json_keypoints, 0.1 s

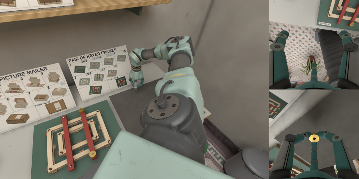R 319 -673 78, 0 0 -100, -98 20 0, 22, tips 0 -18 146, 17 10 146, -17 11 146. L 444 85 345, 0 0 -100, 0 -100 0, 142, tips 0 82 147, 71 -41 147, -71 -41 147. Base. Head -65 44. Camera 60 -78 684, 30 -65 -70, -91 -42 0
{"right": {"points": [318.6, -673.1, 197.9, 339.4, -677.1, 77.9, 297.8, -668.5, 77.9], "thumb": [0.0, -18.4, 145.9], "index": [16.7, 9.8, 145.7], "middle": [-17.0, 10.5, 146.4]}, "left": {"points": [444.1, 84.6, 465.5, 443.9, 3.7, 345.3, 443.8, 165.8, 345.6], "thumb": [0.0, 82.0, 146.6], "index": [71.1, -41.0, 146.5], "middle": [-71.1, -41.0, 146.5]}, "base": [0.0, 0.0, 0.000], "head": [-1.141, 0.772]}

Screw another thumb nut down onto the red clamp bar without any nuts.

{"right": {"points": [341.0, -641.2, 233.4, 354.8, -640.8, 113.4, 327.1, -640.9, 113.4], "thumb": [0.0, -3.3, 138.5], "index": [-1.3, -0.2, 135.6], "middle": [3.3, -2.6, 134.8]}, "left": {"points": [443.8, 85.0, 465.5, 443.6, 4.0, 345.5, 443.5, 166.1, 345.6]}, "base": [0.1, -0.1, 0.000]}
